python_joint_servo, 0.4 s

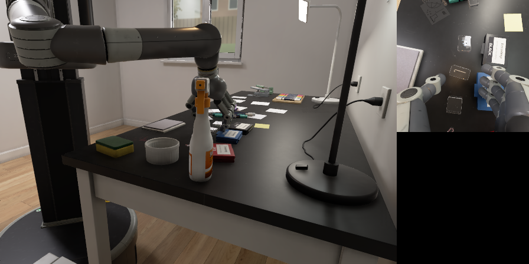R joints -8 108 94 90 -114 92 18, 301 553 60, -39 24 -89, 62 78 -6, 78, tips 0 -52 176, 30 49 178, 0 49 178, -30 50 178. Torso joints 769. Camera 1090 234 262, -91 31 -29, 32 95 2
arm.servo_j([-0.142, 1.882, 1.645, 1.577, -1.990, 1.605, 0.306])
arm.gripper.move(0.078)
arm.move_thumb(0.000, -0.052, 0.176)
arm.move_index(0.030, 0.049, 0.178)
arm.move_middle(0.000, 0.049, 0.178)
arm.move_ring(-0.030, 0.050, 0.178)
torso.move(0.769)

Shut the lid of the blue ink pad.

arm.servo_j([-0.156, 1.853, 1.662, 1.569, -2.025, 1.666, 0.559])
arm.gripper.move(0.090)
arm.move_thumb(0.000, -0.060, 0.176)
arm.move_index(0.030, 0.057, 0.178)
arm.move_middle(0.000, 0.057, 0.178)
arm.move_ring(-0.030, 0.059, 0.178)
